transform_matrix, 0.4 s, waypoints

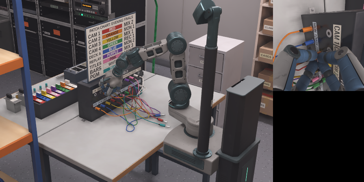R 599 117 1028, 54 -4 -84, 54 -75 38, 7, tips 0 -16 156, 10 0 154, 0 10 154, -14 0 155. Base. Camera -863 1605 2016, 58 -69 -43, -77 -64 0
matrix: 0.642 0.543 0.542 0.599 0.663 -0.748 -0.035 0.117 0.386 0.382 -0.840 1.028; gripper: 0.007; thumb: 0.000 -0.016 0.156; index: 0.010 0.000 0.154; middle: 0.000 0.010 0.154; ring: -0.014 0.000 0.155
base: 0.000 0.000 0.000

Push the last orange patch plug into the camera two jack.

matrix: 0.609 0.523 0.596 0.607 0.667 -0.745 -0.028 0.117 0.429 0.414 -0.803 1.028; gripper: 0.000; thumb: 0.000 -0.009 0.152; index: 0.002 0.000 0.149; middle: 0.000 0.002 0.149; ring: -0.003 0.000 0.149
